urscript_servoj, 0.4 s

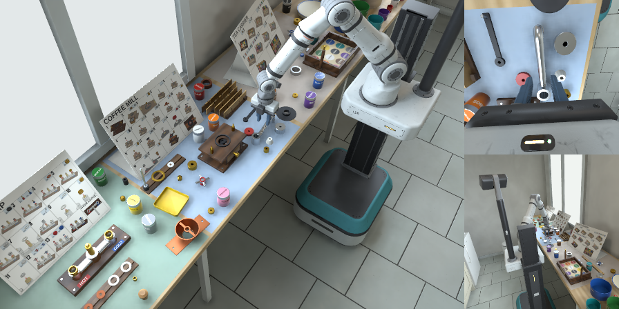R joints 44 39 109 0 32 133, 424 -351 87, 0 0 -100, -5 100 0, 34. Torso joints 595. Base. Camera 1508 260 1410, -50 -36 -78, -58 81 0
servoj([0.7679, 0.6729, 1.9110, -0.0022, 0.5628, 2.3262])
rq_move(177)
set_torso([0.595])
set_base([0.000, 0.000, 0.0000])

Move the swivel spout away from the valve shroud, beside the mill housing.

servoj([0.7657, 0.7609, 1.9047, -0.0027, 0.4812, 2.3283])
set_base([0.000, 0.000, 0.0005])
